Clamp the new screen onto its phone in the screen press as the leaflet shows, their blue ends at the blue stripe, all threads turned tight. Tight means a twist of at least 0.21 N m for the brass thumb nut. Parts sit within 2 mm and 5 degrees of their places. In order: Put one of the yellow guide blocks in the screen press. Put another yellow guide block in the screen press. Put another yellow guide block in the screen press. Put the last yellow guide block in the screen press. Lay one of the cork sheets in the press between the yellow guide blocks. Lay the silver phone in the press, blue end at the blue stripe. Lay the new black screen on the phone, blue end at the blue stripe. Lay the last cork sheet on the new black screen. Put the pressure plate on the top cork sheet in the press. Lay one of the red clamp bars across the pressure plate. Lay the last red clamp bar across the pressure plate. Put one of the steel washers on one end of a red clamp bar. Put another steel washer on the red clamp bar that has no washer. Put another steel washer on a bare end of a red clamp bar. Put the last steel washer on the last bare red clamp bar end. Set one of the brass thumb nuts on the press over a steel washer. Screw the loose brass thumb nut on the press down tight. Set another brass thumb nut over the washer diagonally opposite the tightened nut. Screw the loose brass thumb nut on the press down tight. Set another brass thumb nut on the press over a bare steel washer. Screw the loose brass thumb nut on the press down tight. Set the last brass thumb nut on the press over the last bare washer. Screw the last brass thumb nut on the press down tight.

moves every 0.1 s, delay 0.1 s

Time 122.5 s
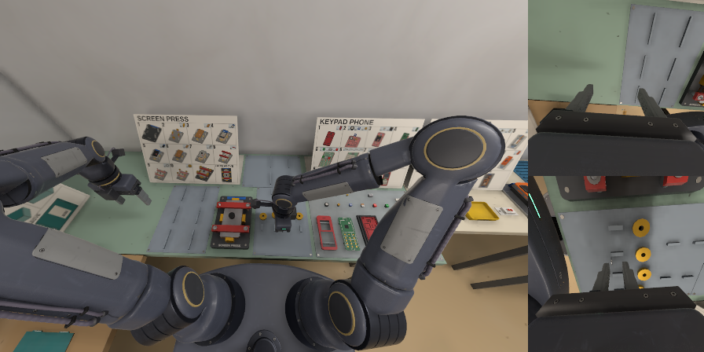C552 R516655312500600500500500600022e575546296 L392633323500600499600500496082e420535262

hold
hold
hold
R501505494501500500506
R501510489
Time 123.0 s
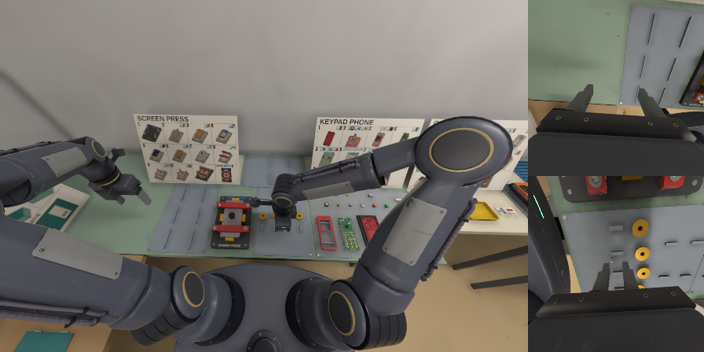C552 R516655312500600500500500600022e575546296 L392633323500600499600500496082e420535262

R501512488
R501512492
R501511495
R500508497
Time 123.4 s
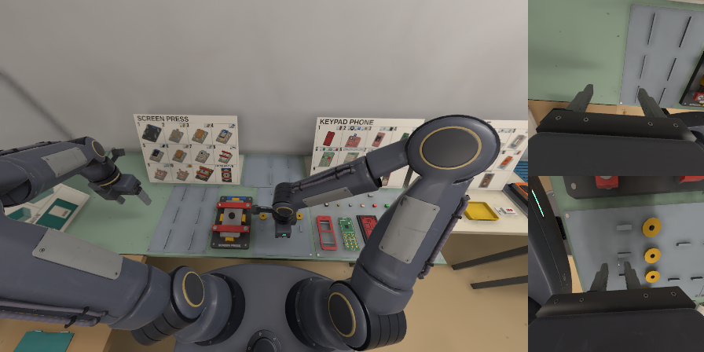C552 R516660308500600501500499600028e572547298 L392633323500600499600500496082e420535262

R500505497
R501501495
R501500494
R500498494500501500500
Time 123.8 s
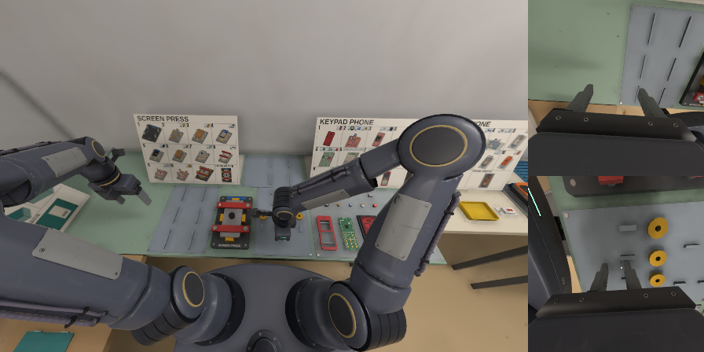C552 R516662307500600501500499600028e571548299 L392633323500600499600500496082e420535262

R500491497500507500500e504497495
R500485500500515500500
R501485502500523500500
R501488503500527500500
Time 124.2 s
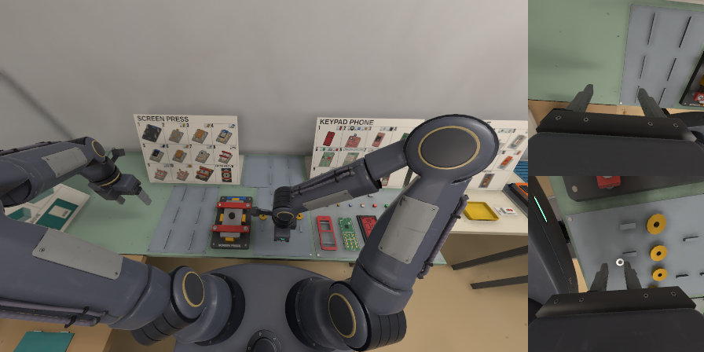C552 R516659306500600501511499599028e572546297 L392633323500600499600500496082e420535262

R501491503500526500500
R501494502500522500500
R500497501500513500500
hold
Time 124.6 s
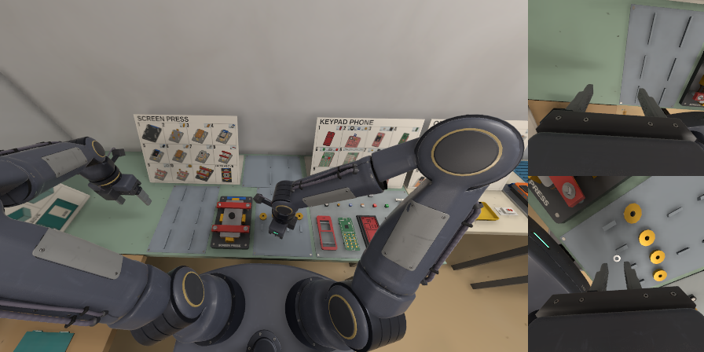C552 R516655307500600501546499589028e571543292 L392633324500600499600500496082e420535262

hold
hold
R501504499500508500500
R501509500499516501500
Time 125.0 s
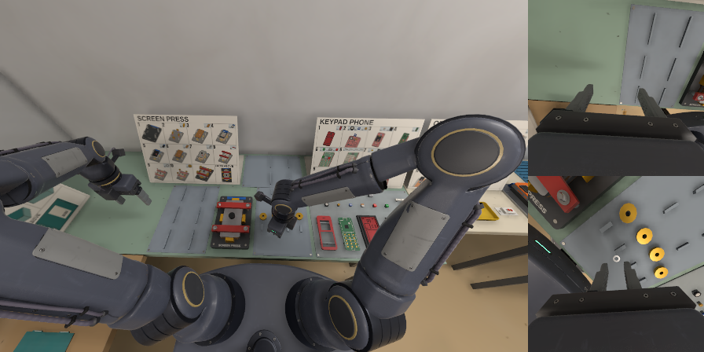C552 R516655308500600501551499586028e570543292 L392633324500600499600500496082e420535262

R500513501499518501500
R500514501500515500500
R500513500500509500500
R501512498
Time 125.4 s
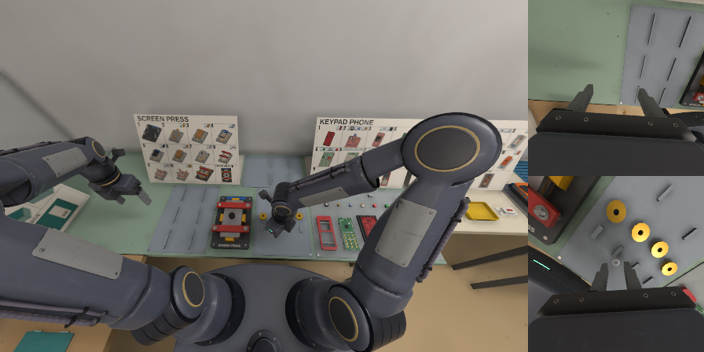C552 R516661308500600500570500572028e567544296 L392633324500600499600500496082e420535262

R501510499
R501508499
hold
R501501499
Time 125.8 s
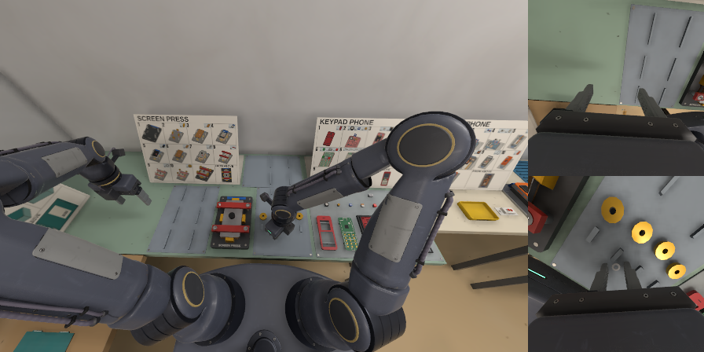C552 R516665308500600499571501571028e565546298 L392633323500600499600500496082e420535262

hold
hold
R501500499500500500484
hold
R501499499
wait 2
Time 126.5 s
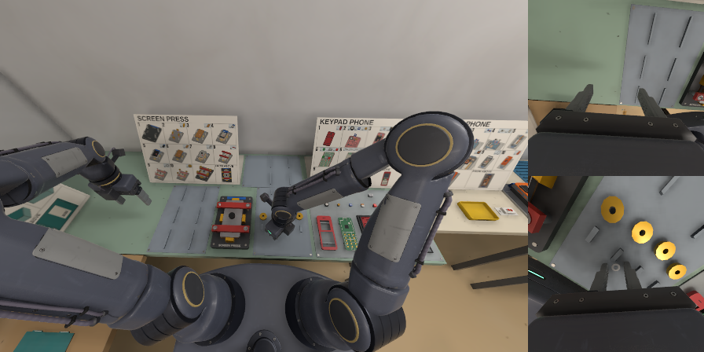C552 R516665308500600500571500571018e565545298 L392633324500600499600500496082e420535262

hold
hold
hold
hold
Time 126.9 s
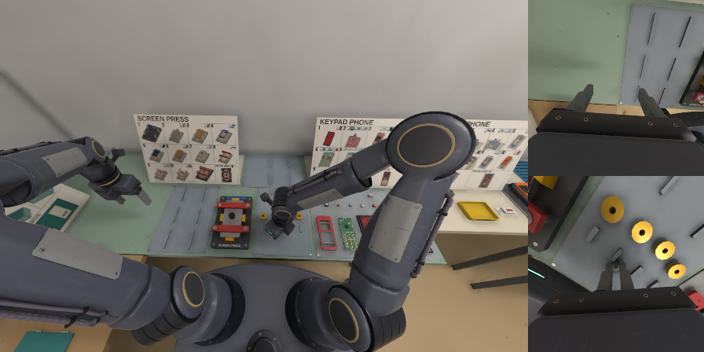C552 R516665308500600500571500571012e565545298 L392633324500600500600500496082e420535262

hold
hold
R501500499
hold
hold
hold
hold
R501500499500500500516
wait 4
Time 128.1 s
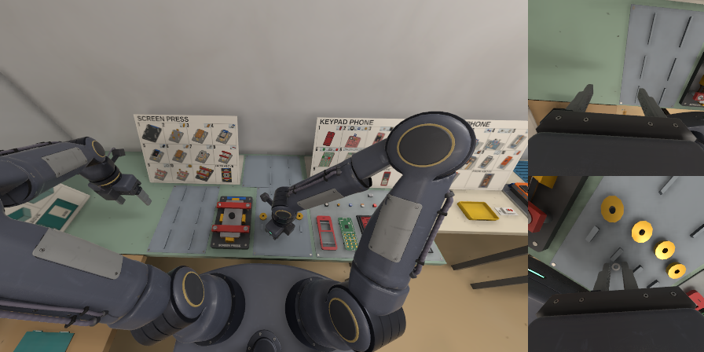C552 R516665308500600500571500571027e565545298 L392633323500600499600500496082e420535262

R500499499
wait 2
R500489500
R500479500
R500477499
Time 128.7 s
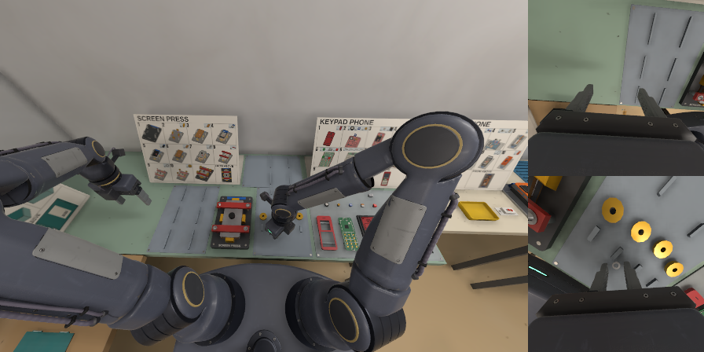C552 R516660308500600500571500571028e567544295 L392633323500600499600500496082e420535262

R500481499
R500488499
hold
hold
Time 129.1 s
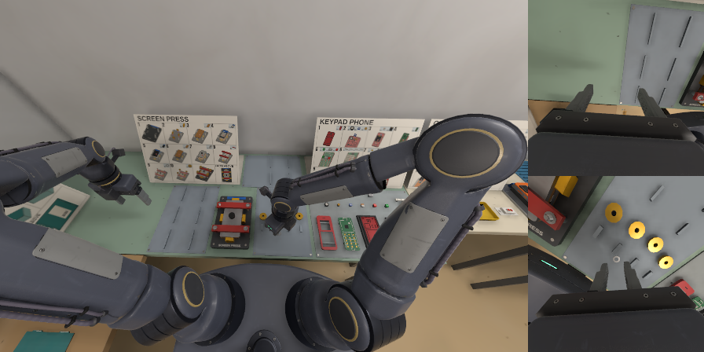C552 R516655308500600500571500571028e569542291 L392633324500600499600500496082e420535262

hold
hold
R501505499501492500500
R501510499501484500500
R502513499500482500500
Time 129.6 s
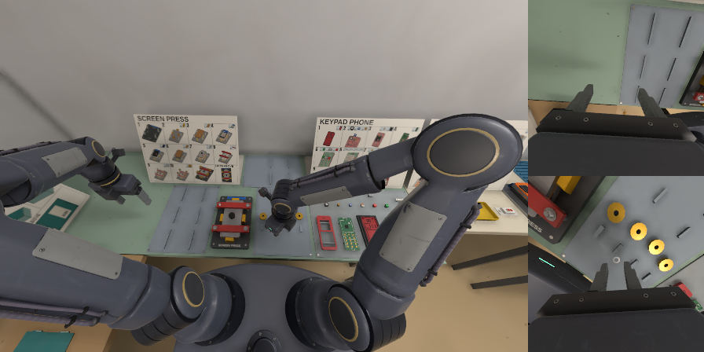C552 R516657308500600500562500579028e569543293 L392633324500600499600500496082e420535262

R502514499500485500500
R501513499501491500500
R500512499
R500510499
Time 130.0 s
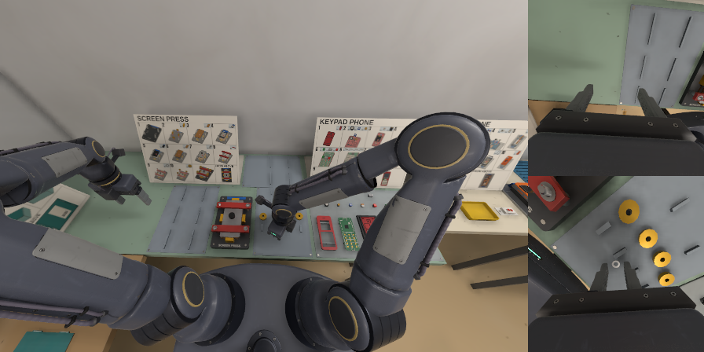C552 R516662308500600501550499587028e568545297 L392633323500600499600500496082e420535262

R501508499
R501504500
hold
hold
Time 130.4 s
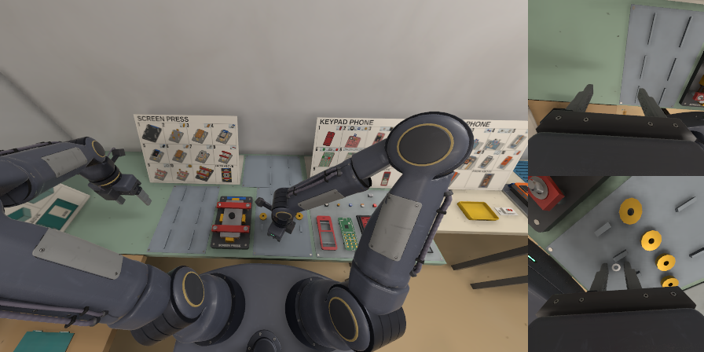C552 R516665308500600501550499587028e566546299 L392633324500600500600500496082e420535262

R501501499500500500484
R501500500
hold
hold
hold
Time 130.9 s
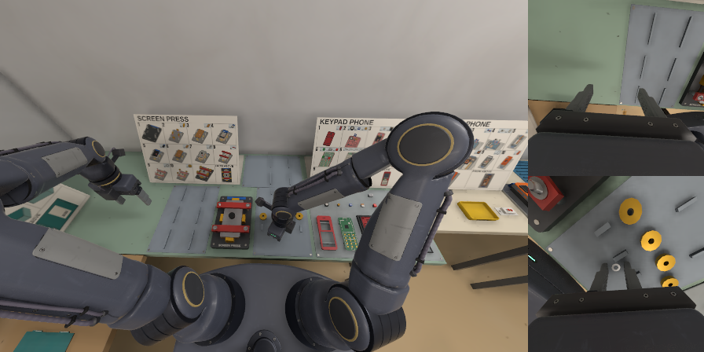C552 R516665308500600500550500587028e566546299 L392633324500600499600500496082e420535262

R501500499
hold
hold
R501500499500500500496
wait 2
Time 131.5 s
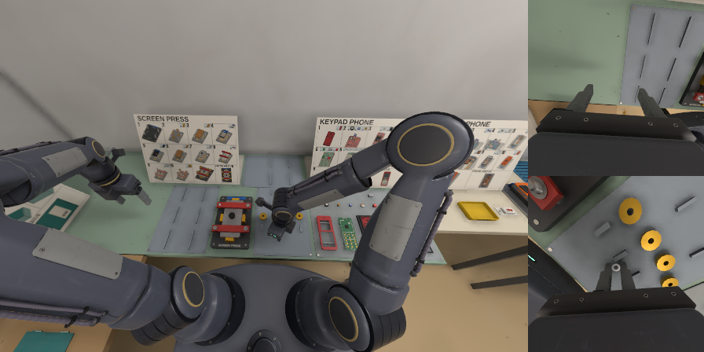C552 R516665308500600500550500587015e566546299 L392633324500600499600500496082e420535262

R500489499
R499477500
R492466503
R484463507
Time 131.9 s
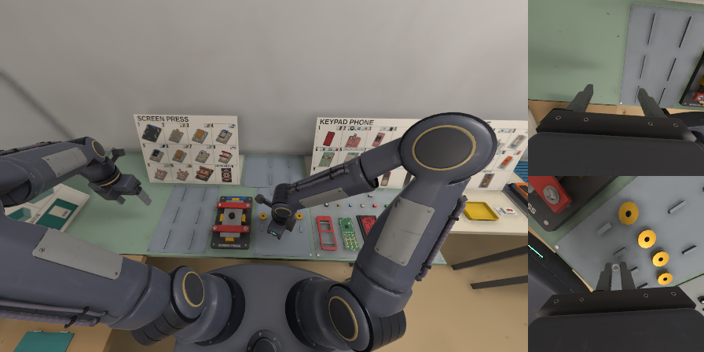C552 R516659308500600500550500587015e568544296 L392633323500600499600500496082e420535262

R470473512500500500500
R459486517
R453495519e469514528
R453498519e468516526
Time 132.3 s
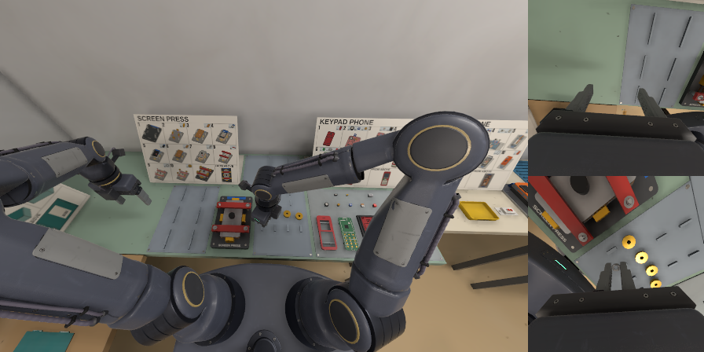C552 R502649315500600500550500587015e564544296 L392633324500600499600500496082e420535262

R453500519e465517523
R453500519
R452499520
R454499520
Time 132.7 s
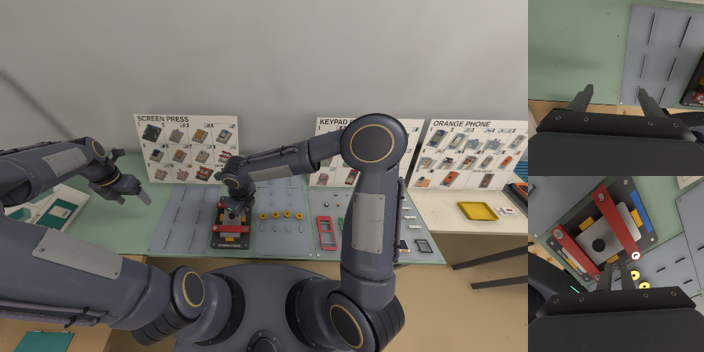C552 R481649323500600500550500587015e549551306 L392633323500600500600500496082e420535262

R456500519
R458501518
R469503513
R479504508501500501500
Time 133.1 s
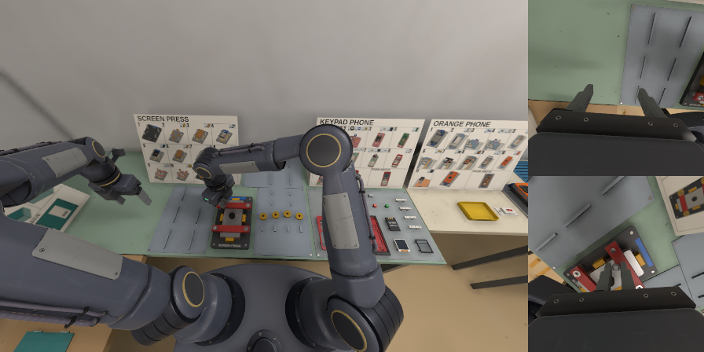C552 R462649332500600500550500587015e533560311 L392633323500600499600500496082e421535262

R491502504
R498500501
hold
hold
R500501499
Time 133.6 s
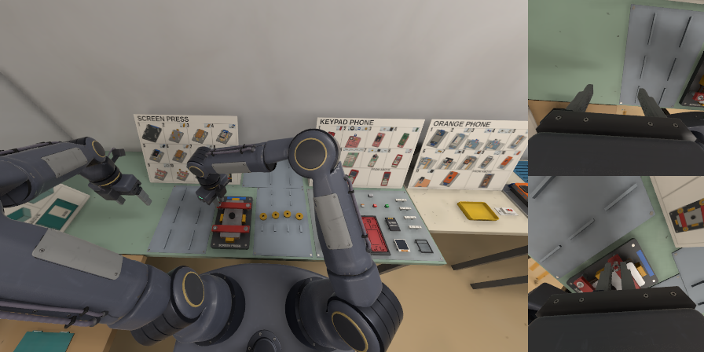C552 R458650333500600501550499587015e528563312 L392633323500600499600500496082e421535262

R500503499
R500506499
R501507499
R501507499
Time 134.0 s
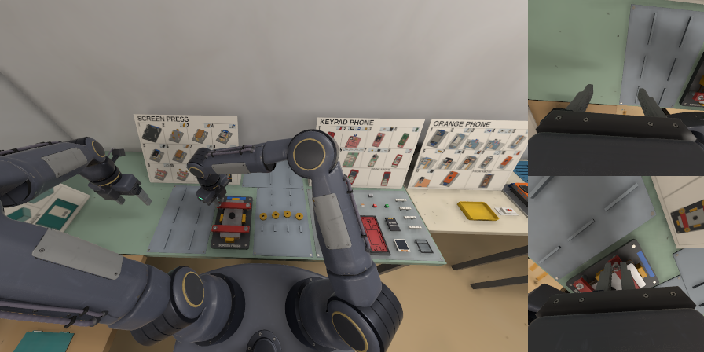C552 R458652333500600501550499587015e528564312 L392633323500600499600500496082e421535262

R501505499
R501503499
hold
hold
